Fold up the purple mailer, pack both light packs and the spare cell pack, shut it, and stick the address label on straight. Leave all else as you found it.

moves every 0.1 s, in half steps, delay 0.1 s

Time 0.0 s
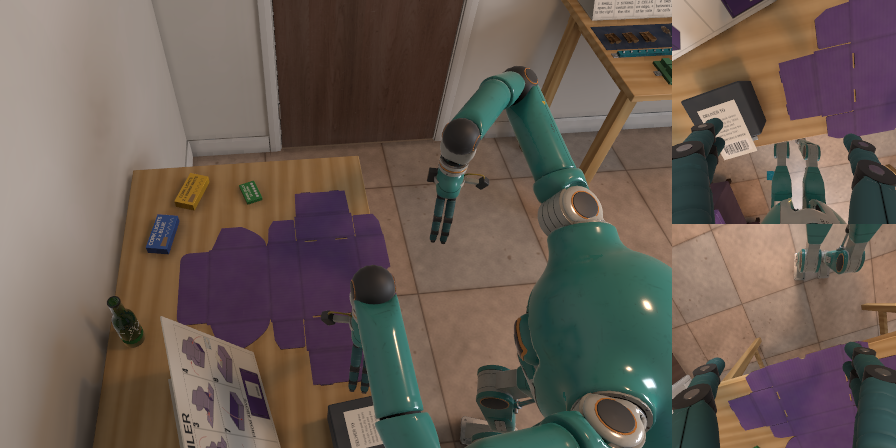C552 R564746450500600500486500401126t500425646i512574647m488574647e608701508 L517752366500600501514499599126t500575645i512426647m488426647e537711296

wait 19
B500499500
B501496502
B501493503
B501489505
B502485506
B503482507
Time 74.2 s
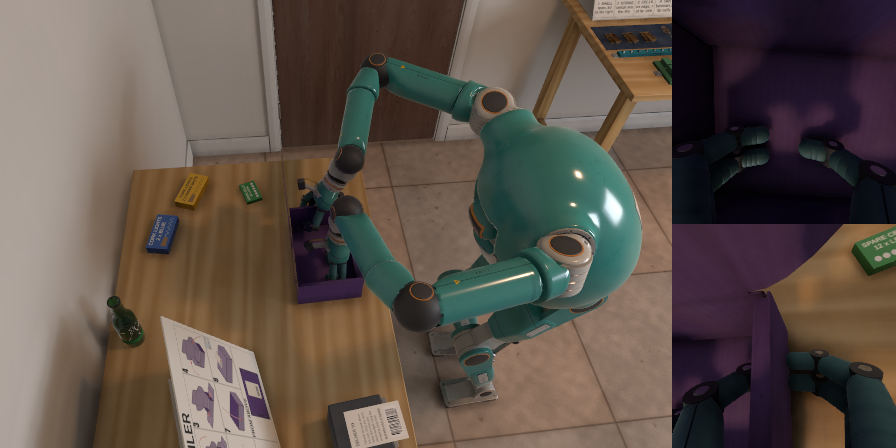C552 R484792475452586481484513598005t500488628i512509628m488511628e531729557 L502795439486599498484500599028t500523629i512478630m488478630e541723374

R496512501515500501500t500512492i500492496m500491496
R496518501530500503500t500509495i500495498m500493498
R496522501528500501500t500506497i500498500m500497500 Lm500488507
R496526501517500501500t500503499i500498500m500498500
R497530503508502499500t500501500i500499500m500499500e494522487
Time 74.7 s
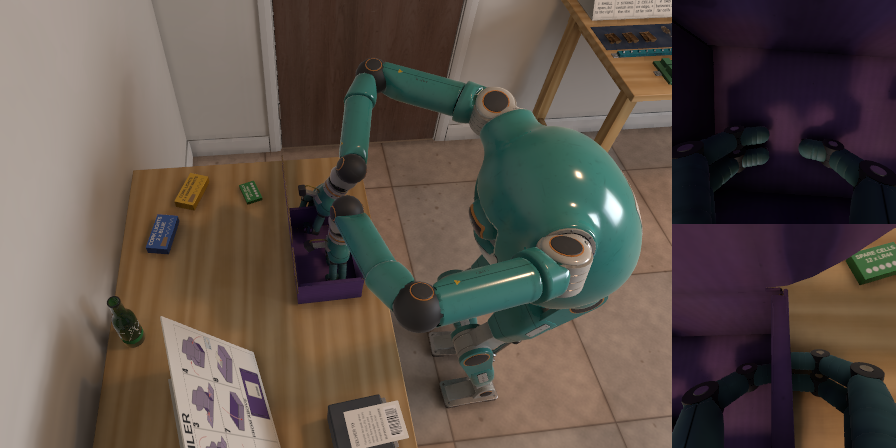C552 R484793475449586496483495598005t500488628i512510628m488510628e527728550 L502795439486599498484500599028t500523629i512478630m488478630e541723374

R499532503t500499500i500499500m500501500e497532490 Lm500487507
R498534501504502499500t500498500i500502500m500502500e499532496
Rm500503500e499528496
R496524501
R496514501m500501500
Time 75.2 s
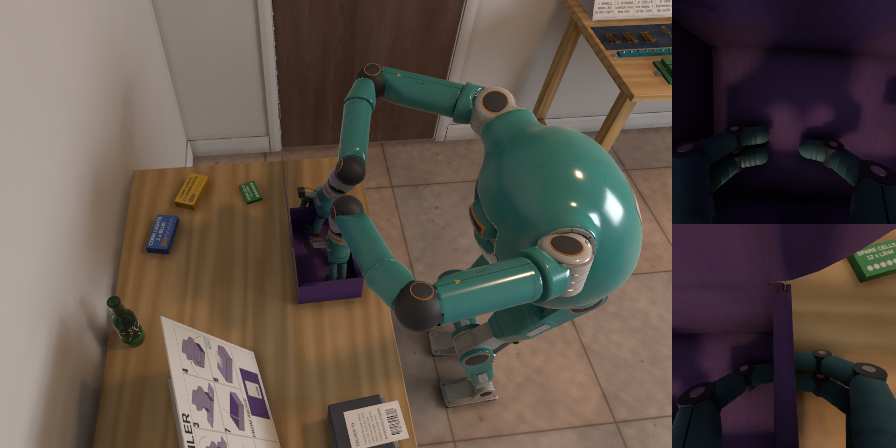C552 R484794476452587497483494598009t500486628i512512628m488512628e527732549 L502795439486599498484500599028t500523629i512478630m488477630e541723374

R494506502502500508500 Lm500488508
R494500500501500510500e502512506
R493496498498500513500e503524503
R493498498497500516500
R493506498499500515500e504524505
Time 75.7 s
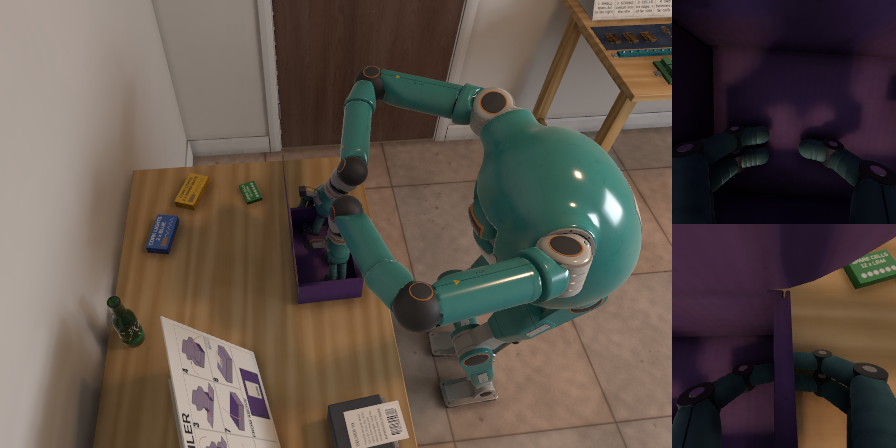C552 R483792476445584497484493598010t500485628i512512628m488513628e527735550 L502795439487599498484500599028t500523629i512478630m488478630e541723374

R496516499499500511500
R497526499498500507500e504530505
R498532501e505536503
R499536503e505538503
R499536503t500496500i500504500m500503500e505536503 L501520496
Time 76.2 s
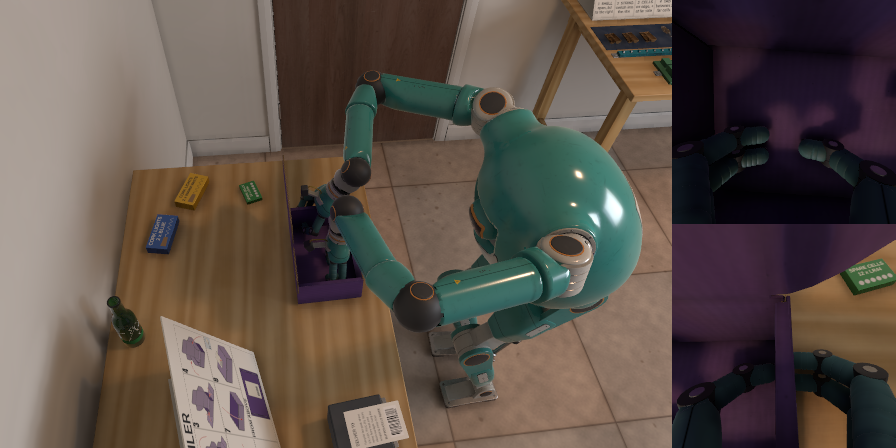C552 R483792475443582496484494598010t500485628i512512628m488513628e528739551 L502795439486599498484500599028t500523629i512478630m488478630e541723374

R499530503t500488502i500512502m500512502e505534503
R497520503502500506500i500512502m500512502e505530503
R499506503503500503500t500492501i500510502m500510502e504526499
R500492500502502499500e503524495
R501478497501502496500e500514494
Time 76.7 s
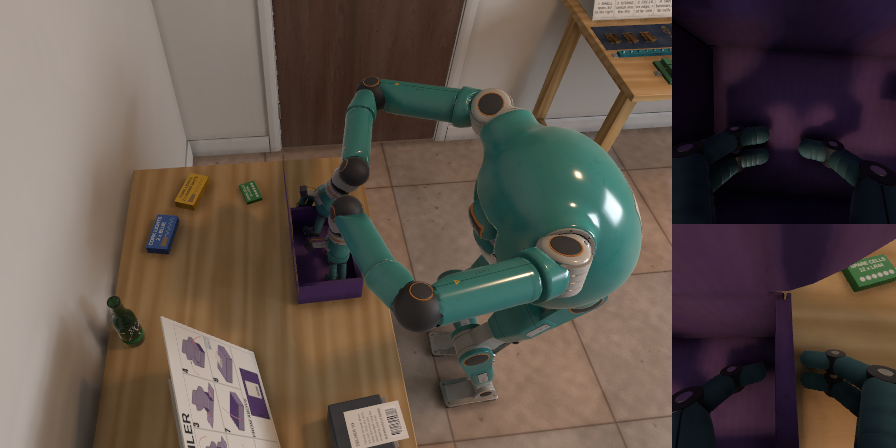C552 R483792476446584497484493598034t500474629i512525630m488525630e528744550 L502795439487599497484500599028t500523629i512478630m488478630e541723374

R503468497502500493500t500499500e496496495
R503468497500500494500
R499470498499500498500
R497482499
hold
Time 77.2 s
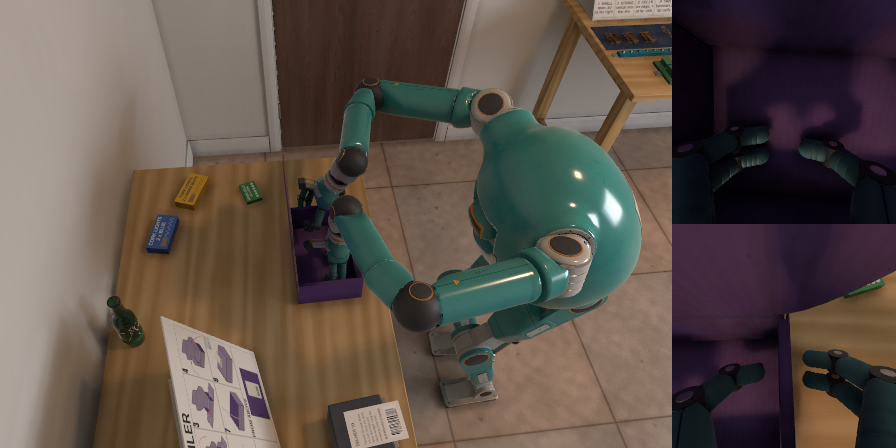C552 R484784475450586498484493598036t500473629i512526631m488525630e528743549 L502795439487599497484500599028t500523629i512478630m488478630e541723374

hold
R498454501 L501480496
R501410502 L503438495
R505398509 L501408497m500497501e510448492
R510410524 L502402499m500508495e510444497
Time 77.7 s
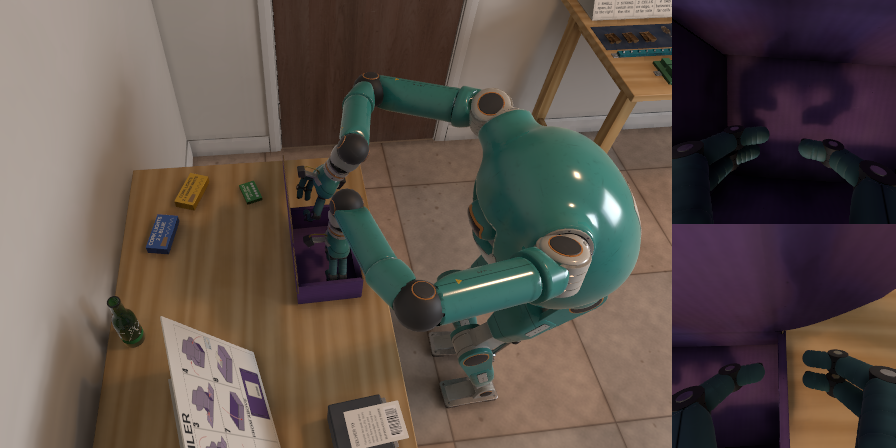C552 R484772475450586498484493598036t500473629i512526631m488525630e527738549 L502786438487599498484500599033t500523629i512478630m488467638e541720373

R517436553 L502404499m500510493e512450498
R524462581 L502410493m500508495e513454496
R532478597e550480589 L505422477
R533482603e565474597 L510430459m500502499
R533486603e578472597 L514446439
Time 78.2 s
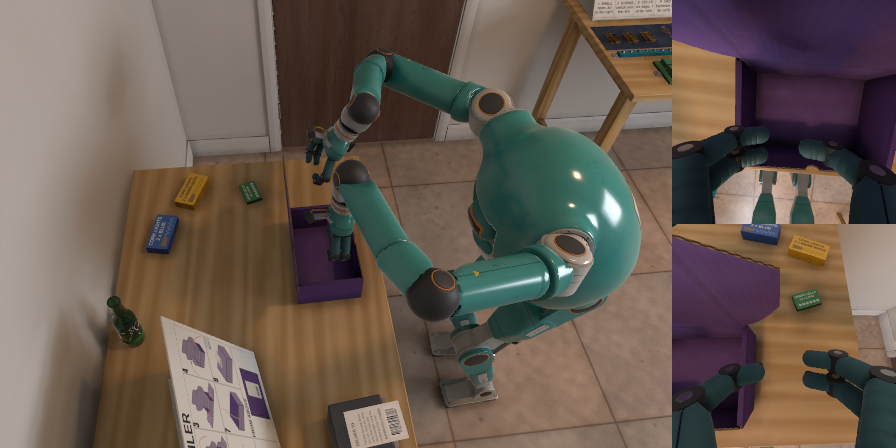C552 R491758497449586498484493598036t500473629i512526631m488525630e538727568 L503760433486599498484500599028t500523629i512478630m488477631e546705369

R534484605 L515456424
R535486602 L517462417
R533484603 L516462421
R534486605 L509478451
R534484605 L503494484
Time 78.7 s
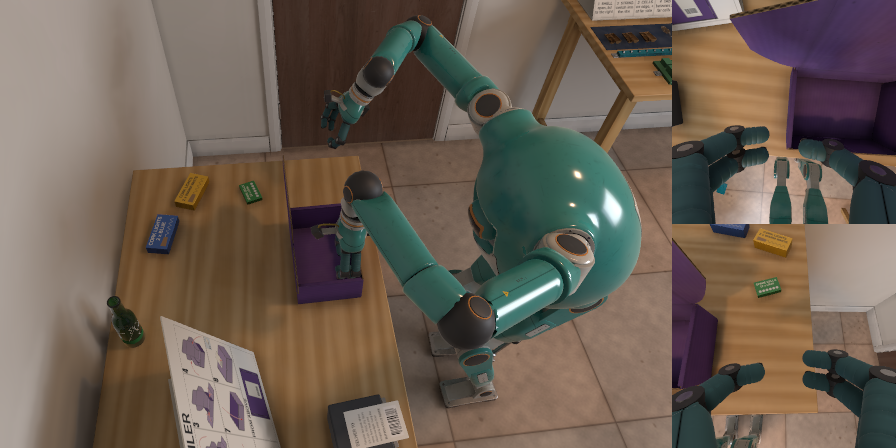C552 R499754523450586498484493598036t500473629i512526631m488525630e559719587 L507750415486599498484500599028t500523629i512478630m488478631e556702356

R534484605
R530484598e637414502
R520488561
hold
R499502503
